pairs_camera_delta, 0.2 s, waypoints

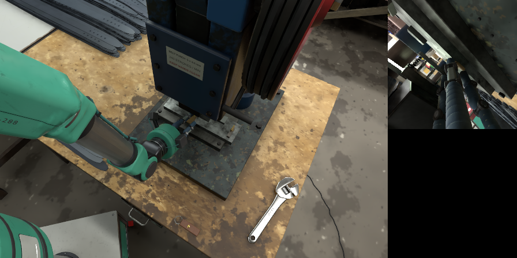R -17 -35 893, 46 -44 77, -26 77 59, 28. Camera 858, 4 -51 -86

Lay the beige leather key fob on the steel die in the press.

position x=+0 y=+0 z=+0 rotation rx=-0.1 ry=+0.0 rz=+0.0 grip=+11
